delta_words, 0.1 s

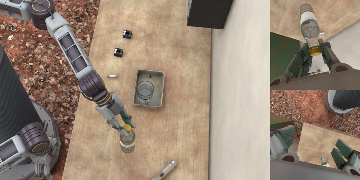R -303 1290 412, 0 100 0, 12 0 99, 112. L -24 1300 549, 53 74 -41, 62 -1 78, 30. Camera 1528, 1 88 48, 100 -1 0

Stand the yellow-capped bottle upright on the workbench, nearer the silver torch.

R away 1 tipaway 0 L down 17 away 1 tipaway 0 close 6
